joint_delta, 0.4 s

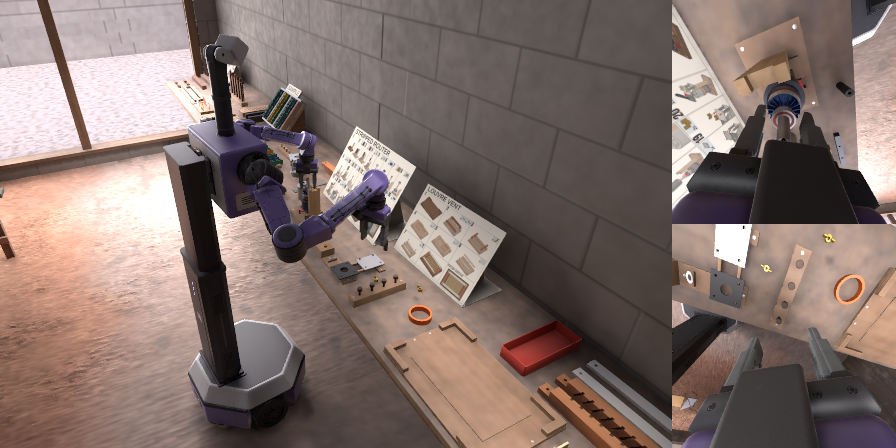R joints 135 115 58 120 27 138 112, 331 -500 253, 0 0 -100, 41 -91 0, 64. L joints 67 42 101 113 -70 -113 -20, 436 117 160, 0 0 -100, -81 59 0, 48. Torso joints 812. Base. Camera -500 -1548 1131, 46 71 -52, 84 -55 -1

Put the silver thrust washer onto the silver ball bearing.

R488488482522515466434483 L548512503515563472525500 B500500500
